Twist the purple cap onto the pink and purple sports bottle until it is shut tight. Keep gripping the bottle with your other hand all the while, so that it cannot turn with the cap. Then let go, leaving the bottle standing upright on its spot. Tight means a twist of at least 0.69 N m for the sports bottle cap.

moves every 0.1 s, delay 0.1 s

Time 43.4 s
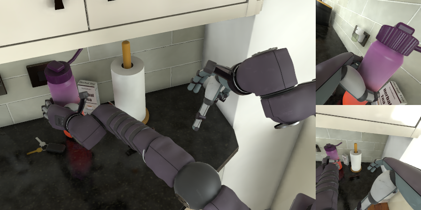C543 R521645407454589502504500600114t515475637i524609640m506610641r491532570l478531562e636616403 L424700471503542590600500496066t516497640i521417641m504415641r488412636l473418621e519663362

hold
hold
hold
hold
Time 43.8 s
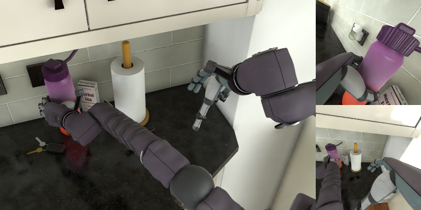C543 R521645407454589502504500600114t515475637i524609640m506610641r491532570l478531562e636616403 L421702475503542591600501497066t516497640i521417641m504415641r488412636l473418621e518671367

Lt498462494i499524495m500514498r501507499
Lt498481499i499512499m500507499r500503500l500501500
Lt500501500i500499500m500499500r500499500l500499500
Lt500502500i500497500m500497500r500498500l500497500
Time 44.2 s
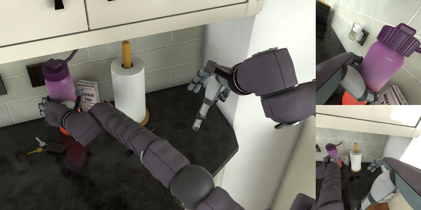C543 R521645407454589502504500600114t515475637i524609640m506610641r491532570l478531562e636616403 L421702475502542591600501497067t516498640i521417641m504415641r487412636l473418621e518671367

L501500499500500501500t501503500i500495500m500495500r500495500l500496500
Lt500512500i500489500m500489500r500488500l500489500
Lt500523498i500479500m500479500r500480500l500478499
Lt500523496i500480499r500485500l499478498
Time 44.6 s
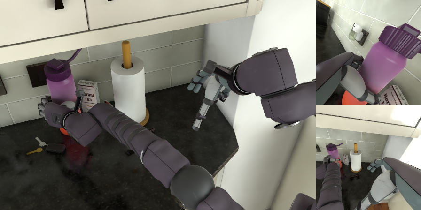C543 R521645407454589502504500600114t515475637i524609640m506610641r491532570l478531562e636616403 L421702475502542591600502497086t516508640i521407641m504405641r487402636l473409621e518671367

L501498497t499513497i500487499m500489499r500492499
L501497491
L501494481t499500500i500499500l500498499
L500491465
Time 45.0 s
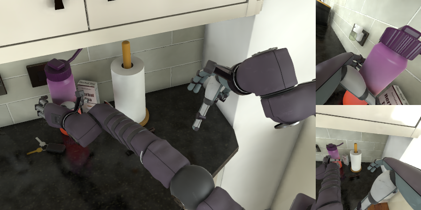C543 R521645407454589502504500600114t515475637i524609640m506610641r491532570l478531562e636616403 L421702474502542591600502497114t515526637i521390640m504390641r487390636l472390619e518670366

L499486451
L499485441t500499500
L500484439
L500485443
